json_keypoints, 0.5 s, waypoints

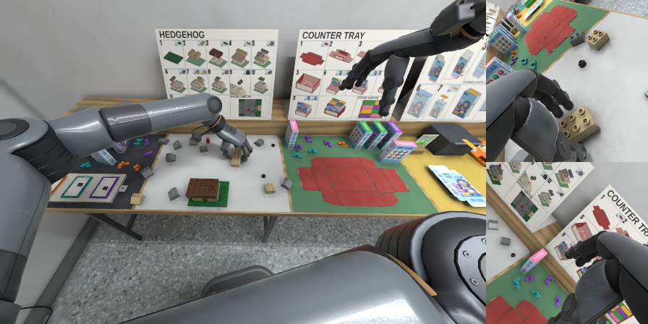R 400 -377 306, 0 0 -100, 100 1 0, 96, tips 17 -13 122, 29 106 123, 6 107 125, -18 107 121. L 532 -93 27, 0 0 -100, 34 94 0, 49, tips 17 -14 124, 27 -80 125, 6 -79 125, -13 -40 67. Head -14 51. Camera 124 -18 498, 61 -15 -77, -24 -97 0
{"right": {"points": [400.3, -376.8, 425.7, 341.9, -377.1, 305.8, 457.9, -375.9, 305.5], "thumb": [16.9, -12.7, 121.9], "index": [29.1, 106.0, 123.5], "middle": [5.6, 107.0, 124.6], "ring": [-18.0, 106.8, 121.1]}, "left": {"points": [531.5, -92.5, 147.2, 543.8, -60.4, 27.2, 520.2, -125.0, 27.2], "thumb": [16.8, -14.3, 123.9], "index": [26.5, -79.7, 124.8], "middle": [5.6, -79.4, 124.9], "ring": [-13.1, -40.3, 67.1]}, "head": [-0.246, 0.884]}

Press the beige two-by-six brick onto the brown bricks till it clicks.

{"right": {"points": [400.5, -377.1, 425.5, 342.1, -377.4, 305.7, 458.1, -376.3, 305.3], "thumb": [16.8, -12.7, 121.9]}, "left": {"points": [531.4, -92.6, 141.5, 542.9, -63.4, 21.6, 521.4, -122.1, 21.5], "thumb": [16.9, -18.3, 123.9], "index": [26.5, -75.6, 124.8], "middle": [5.6, -74.9, 124.9], "ring": [-13.1, -39.5, 66.5]}}
